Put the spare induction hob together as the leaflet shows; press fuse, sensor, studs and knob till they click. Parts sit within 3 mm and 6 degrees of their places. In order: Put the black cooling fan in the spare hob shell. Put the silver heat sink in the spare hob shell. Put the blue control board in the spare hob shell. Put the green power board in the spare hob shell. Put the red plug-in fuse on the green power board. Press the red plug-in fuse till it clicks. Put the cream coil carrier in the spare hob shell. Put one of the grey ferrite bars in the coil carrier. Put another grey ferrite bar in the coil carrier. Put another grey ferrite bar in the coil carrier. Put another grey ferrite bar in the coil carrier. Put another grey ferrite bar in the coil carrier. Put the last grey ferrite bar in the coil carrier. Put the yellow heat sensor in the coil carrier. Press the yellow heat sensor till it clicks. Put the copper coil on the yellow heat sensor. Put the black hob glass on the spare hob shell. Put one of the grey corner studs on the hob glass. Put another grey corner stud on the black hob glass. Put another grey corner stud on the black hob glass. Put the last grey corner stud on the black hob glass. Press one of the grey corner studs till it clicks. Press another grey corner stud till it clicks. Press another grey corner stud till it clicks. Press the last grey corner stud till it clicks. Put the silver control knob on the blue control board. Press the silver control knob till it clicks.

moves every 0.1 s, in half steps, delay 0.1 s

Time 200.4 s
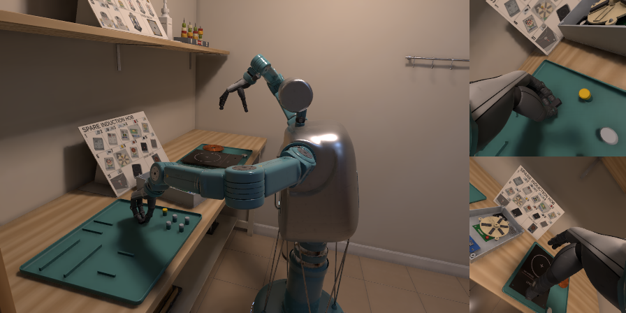C519 R502551567500600500404500528096t515488623i521606624m504606625e558526622 L431628455498600502588503453010t515465624i523441625m507441625e509569397

hold
hold
L501482502
L498458507
L492430528
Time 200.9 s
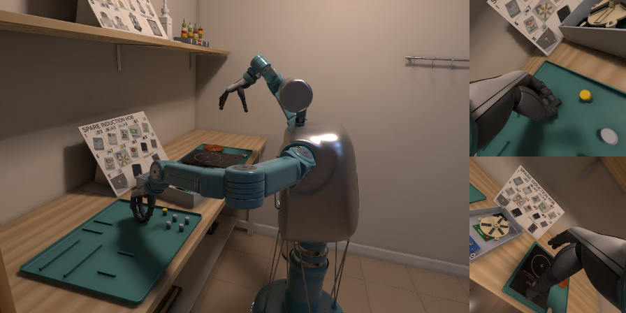C519 R502551567500600500404500528096t515488623i521606624m504606625e558526622 L431624455498600502588503453009t515465624i524441625m506441626e509568397

L486418555
L476438585e451452553
L473468609
L483488620
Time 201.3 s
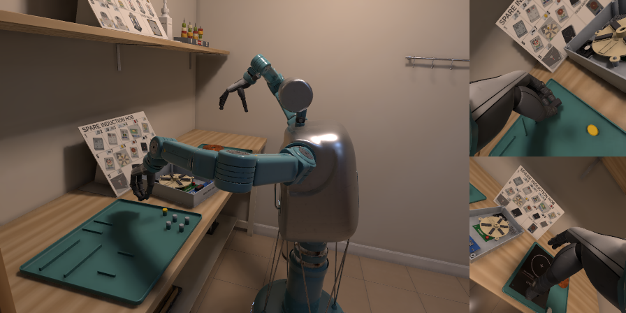C519 R502551567500600500404500528096t515488623i521606624m504606625e558526622 L427612469498600502588503453009t515465624i524441625m506441626e503562403

L496498623
L516498621e458472574
L534500617e466472571
L547506611e474476565
